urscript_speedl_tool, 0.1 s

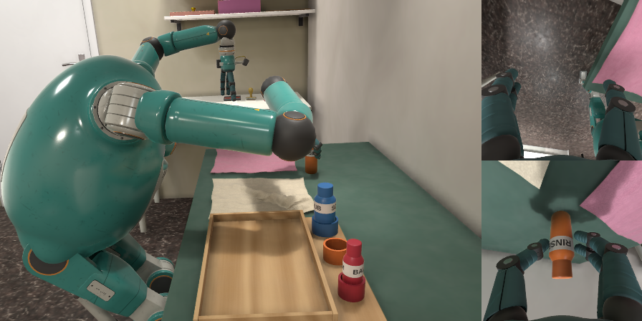R 187 353 1108, 45 84 30, -57 1 82, 38, tips 0 -28 146, 12 27 147, -12 28 147. L -55 239 1527, 0 100 0, 24 0 -97, 126, tips 0 75 145, 12 -74 147, -12 -74 147. Base. Camera 1196, -1 32 95, 100 4 0

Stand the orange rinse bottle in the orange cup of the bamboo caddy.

speedl(in_tool([0.000, 0.000, 0.000, 0.00, 0.00, 0.00]), a=5) # right
rq_move(220) # right
set_thumb([0.000, 0.018, 0.000]) # right
set_index([0.000, -0.018, 0.000]) # right
set_middle([0.000, -0.015, 0.000]) # right
speedl(in_tool([0.000, 0.000, 0.000, 0.00, 0.00, 0.00]), a=5) # left
rq_move(0) # left
set_thumb([0.000, 0.000, 0.000]) # left
set_index([0.000, 0.000, 0.000]) # left
set_middle([0.000, 0.000, 0.000]) # left
set_base([0.000, 0.000, 0.00])
